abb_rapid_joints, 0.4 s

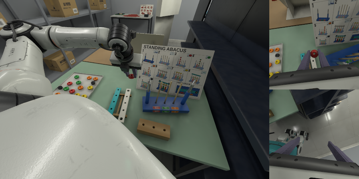R joints -15 100 58 129 -53 115 -127, 251 -340 287, 0 0 -100, 0 -100 0, 128. L joints 132 79 -123 132 -109 88 83, 427 392 174, 42 27 -86, 53 -85 -1, 33. Torso joints 340. Base. Head 46 44. Camera 127 59 493, 50 52 -69, 72 -70 0
T_ROB_R: MoveAbsJ [-15.2,99.6,58.2,128.6,-53.1,115.1,-126.7], vmax, fine, tool0;
T_ROB_R: g_MoveTo 128.0;
T_ROB_L: MoveAbsJ [132.1,78.9,-123.1,131.9,-108.9,88.0,82.8], vmax, fine, tool0;
T_ROB_L: g_MoveTo 32.5;
Set_torso [339.9];
Set_base [0.0,0.0,0.0];
Set_head [45.9,44.0];

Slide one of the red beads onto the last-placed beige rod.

T_ROB_R: MoveAbsJ [-15.2,99.6,58.2,128.6,-53.1,115.1,-126.8], vmax, fine, tool0;
T_ROB_L: MoveAbsJ [129.5,56.4,-118.5,123.7,-99.8,85.7,95.3], vmax, fine, tool0;
T_ROB_L: g_MoveTo 0.7;
Set_base [-0.2,0.0,0.0];
